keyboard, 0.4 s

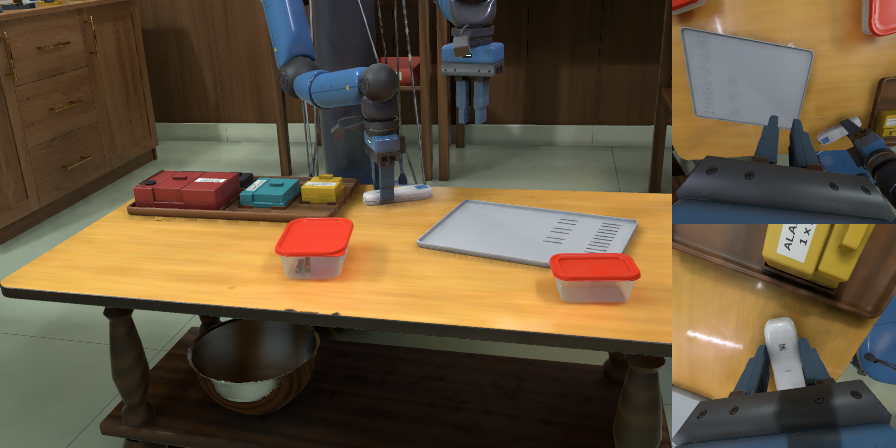R 68 481 1435, 0 100 0, -21 0 98, 42. L 220 293 1252, 0 100 0, -85 0 53, 19. Base. Camera 505, -2 36 93, 100 6 0

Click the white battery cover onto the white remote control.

R> f7 x10
